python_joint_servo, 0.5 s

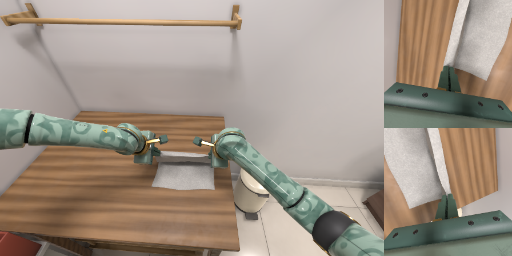R joints 41 17 -46 97 52 -98 -12, 550 -77 129, 47 16 -87, 88 -5 47, 2. L joints 97 34 -123 97 65 -43 2, 561 141 131, 45 -23 -86, -88 5 -47, 2. Torso joints 326. Base. Head 0 43. Camera 154 0 648, 73 0 -68, 0 -100 0
right.servo_j([0.718, 0.293, -0.801, 1.688, 0.901, -1.706, -0.214])
right.gripper.move(0.002)
left.servo_j([1.701, 0.585, -2.152, 1.697, 1.133, -0.744, 0.038])
left.gripper.move(0.002)
torso.move(0.326)
base.move(0.000, 0.000, 0.000)
head.move(-0.001, 0.750)

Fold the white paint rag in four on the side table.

right.servo_j([0.551, 0.367, -0.900, 1.815, 0.550, -1.487, -0.177])
right.gripper.move(0.003)
left.servo_j([1.465, 0.693, -2.042, 1.845, 0.592, -0.895, 0.383])
left.gripper.move(0.003)
